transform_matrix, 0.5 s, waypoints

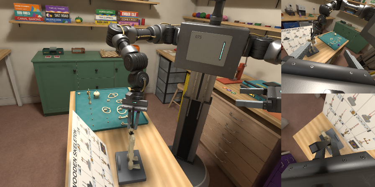R 642 -189 256, 44 16 -88, 33 -94 0, 19. L 526 183 467, -13 -95 -28, -99 13 0, 110. Base. Camera 1179 77 726, -81 -36 -45, -44 89 8
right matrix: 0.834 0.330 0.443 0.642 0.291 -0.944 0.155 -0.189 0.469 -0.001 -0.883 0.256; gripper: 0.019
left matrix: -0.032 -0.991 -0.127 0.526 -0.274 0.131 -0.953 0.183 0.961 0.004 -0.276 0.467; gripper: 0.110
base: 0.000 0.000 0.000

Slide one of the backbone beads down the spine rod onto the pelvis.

right matrix: 0.833 0.330 0.445 0.642 0.291 -0.944 0.156 -0.189 0.472 -0.001 -0.882 0.235; gripper: 0.010
left matrix: -0.032 -0.991 -0.127 0.526 -0.274 0.131 -0.953 0.183 0.961 0.004 -0.275 0.467
